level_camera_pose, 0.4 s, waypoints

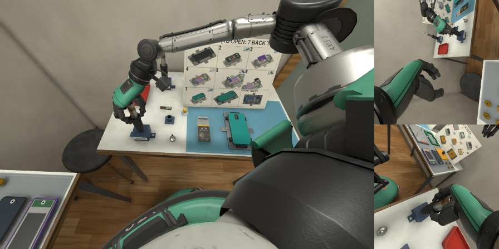R -160 378 282, 1 100 1, -85 1 -53, 28, tips 14 25 124, 24 68 126, 6 69 125, -10 41 57, -22 41 51. L -483 193 114, -30 91 30, -70 1 -71, 32, tips 15 -23 124, 24 -70 125, 6 -71 125, -10 -40 66, -21 -39 59. Base. Head -32 51. Camera 1308, 4 83 56, 100 -5 0
R460595321501600501415501447028t500500500i500500500m500500500r500500500l500500500 L379548278470591530430501429032t500500500i500500500m500500500r500500500l500500500 B500500500 E500500

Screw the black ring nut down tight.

R460595320501600501400501500013t504512498i499494498m500495498r499501499 L379548279470591530430501429033i500499500r500499499
